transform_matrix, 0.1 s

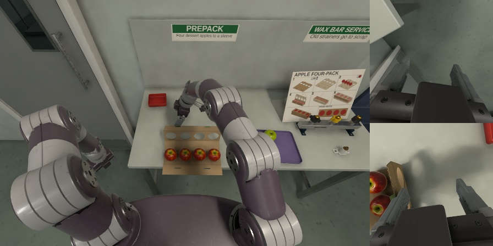R 577 40 138, 6 33 -94, 100 -2 6, 94. L 333 382 55, 3 11 -99, -80 59 4, 82. Base. Head 0 53. Camera 17 2 837, 60 0 -80, 0 -100 0
right matrix: -0.006 0.998 0.065 0.577 0.943 -0.016 0.332 0.040 0.332 0.063 -0.941 0.138; gripper: 0.094
left matrix: -0.594 -0.803 0.033 0.333 -0.797 0.594 0.110 0.382 -0.108 0.039 -0.993 0.055; gripper: 0.082
base: 0.000 0.000 0.000
head: 0.001 0.929

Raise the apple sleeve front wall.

right matrix: -0.008 0.998 0.067 0.579 0.943 -0.015 0.334 0.040 0.334 0.066 -0.940 0.140
left matrix: -0.698 -0.677 0.232 0.380 -0.675 0.731 0.102 0.383 -0.239 -0.085 -0.967 0.050
head: 0.000 0.926
